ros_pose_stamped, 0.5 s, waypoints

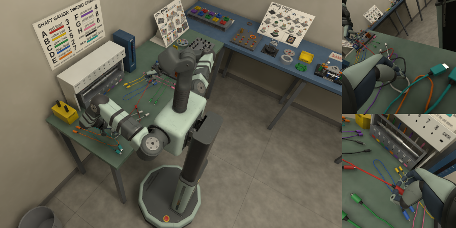R 460 -353 960, -5 30 -95, 99 14 -1, 4, tips 15 26 91, 16 46 92, 6 38 53, -8 36 47. L 402 86 895, -25 7 -97, 25 97 0, 0, tips 11 -37 105, 14 -43 105, 5 -38 53, -8 -36 47. Base. Camera -198 620 2106, 26 -56 -79, -85 -51 8
right_pose: {position: {x: 0.4597, y: -0.3534, z: 0.9598}, orientation: {x: -0.648, y: -0.746, z: -0.100, w: 0.119}}
right_gripper: {position: 0.0036}
right_thumb: {thumb_x: 0.0147, thumb_y: 0.0258, thumb_z: 0.0907}
right_index: {index_x: 0.0162, index_y: 0.0462, index_z: 0.0924}
right_middle: {middle_x: 0.0055, middle_y: 0.0378, middle_z: 0.0527}
right_ring: {ring_x: -0.0083, ring_y: 0.0362, ring_z: 0.0469}
left_pose: {position: {x: 0.4021, y: 0.0858, z: 0.8948}, orientation: {x: -0.124, y: -0.984, z: -0.018, w: 0.130}}
left_gripper: {position: 0.0000}
left_thumb: {thumb_x: 0.0112, thumb_y: -0.0365, thumb_z: 0.1052}
left_index: {index_x: 0.0140, index_y: -0.0426, index_z: 0.1054}
left_middle: {middle_x: 0.0054, middle_y: -0.0376, middle_z: 0.0532}
left_ring: {ring_x: -0.0084, ring_y: -0.0363, ring_z: 0.0467}
base: {forward: 0.0000, left: 0.0000, turn_left: 0.000}

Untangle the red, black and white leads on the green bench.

right_pose: {position: {x: 0.4456, y: -0.4850, z: 0.9954}, orientation: {x: -0.670, y: -0.736, z: -0.059, w: 0.075}}
right_gripper: {position: 0.0000}
right_thumb: {thumb_x: 0.0149, thumb_y: 0.0377, thumb_z: 0.0855}
right_index: {index_x: 0.0180, index_y: 0.0341, index_z: 0.0846}
right_middle: {middle_x: 0.0055, middle_y: 0.0378, middle_z: 0.0526}
right_ring: {ring_x: -0.0083, ring_y: 0.0354, ring_z: 0.0476}
left_pose: {position: {x: 0.4022, y: 0.0860, z: 0.8948}, orientation: {x: -0.124, y: -0.984, z: -0.018, w: 0.130}}
left_thumb: {thumb_x: 0.0151, thumb_y: -0.0623, thumb_z: 0.0940}
left_index: {index_x: 0.0188, index_y: -0.0199, index_z: 0.0939}
left_middle: {middle_x: 0.0054, middle_y: -0.0374, middle_z: 0.0530}
left_ring: {ring_x: -0.0084, ring_y: -0.0355, ring_z: 0.0474}
base: {forward: -0.0001, left: -0.0001, turn_left: 0.000}
